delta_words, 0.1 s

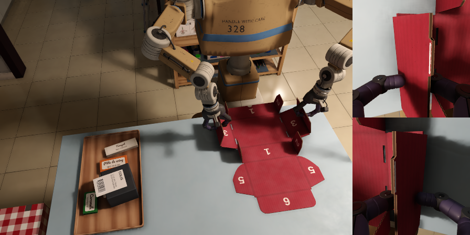R 111 995 775, 24 97 3, -96 24 -12, 3, tips 0 -6 128, 0 13 129. L 464 996 818, -24 97 -3, -96 -24 -12, 4, tips 0 6 129, 0 -15 130. Base. Camera 1054, -5 76 65, 100 7 0

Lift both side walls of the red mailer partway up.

R right 21 up 18 near 2 tipnear 1 tipleft 5 close 3t500509494i500481489 L left 20 up 18 near 7 tipaway 1 tipright 5 close 4t500491493i500519489 B500500500
